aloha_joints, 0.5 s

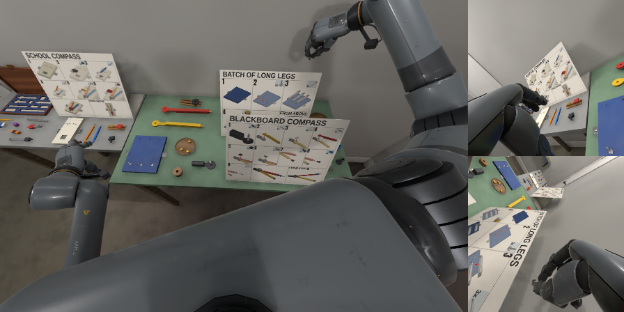R joints 17 72 6 92 94 -71 -64, 598 -487 336, 39 -17 -90, 48 88 4, 0, tips 25 41 123, 25 58 124, 6 34 83, -12 31 78. L joints -21 28 -2 126 -7 -47 35, 499 383 176, 39 15 -91, -89 -19 -42, 96, tips 17 13 122, 29 -106 123, 6 -107 125, -18 -107 121. Torso joints 721. Base. Head -18 63. Camera 110 -20 676, 44 -14 -89, -31 -95 0
[-0.374, 0.494, -0.035, 2.199, -0.119, -0.822, 0.603, 1.00, 0.017, 0.013, 0.122, 0.029, -0.106, 0.123, 0.006, -0.107, 0.125, -0.018, -0.107, 0.121, 0.294, 1.262, 0.102, 1.599, 1.636, -1.238, -1.115, 0.00, 0.025, 0.041, 0.123, 0.025, 0.058, 0.124, 0.006, 0.034, 0.083, -0.012, 0.031, 0.078, 0.721, 0.000, 0.000, 0.000, -0.315, 1.094]

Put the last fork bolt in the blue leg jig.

[-0.372, 0.492, -0.037, 2.194, -0.122, -0.819, 0.603, 1.00, 0.017, 0.013, 0.122, 0.029, -0.106, 0.124, 0.006, -0.107, 0.125, -0.018, -0.107, 0.121, 0.146, 1.275, 0.147, 1.892, 1.579, -1.140, -0.871, 0.00, 0.025, 0.044, 0.122, 0.025, 0.056, 0.123, 0.006, 0.034, 0.084, -0.012, 0.031, 0.078, 0.722, 0.000, 0.000, 0.000, -0.315, 1.094]
